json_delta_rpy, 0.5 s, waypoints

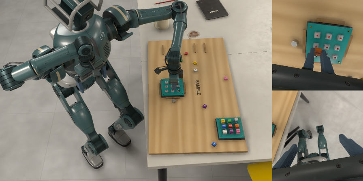R 322 -144 374, 0 0 -100, 0 -100 0, 110. L 392 274 66, 0 1 -100, -66 75 0, 16. Base. Camera 1239 -591 1450, -53 38 -76, 66 75 -8

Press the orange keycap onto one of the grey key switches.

{"left": {"position": {"x": 0.0, "y": -8.6, "z": -7.0}, "rotation": {"roll": -0.5, "pitch": -0.2, "yaw": 6.0}, "grip": 0.00}, "base": {"forward": 0.0, "left": -0.1, "turn_left": 0.0}}
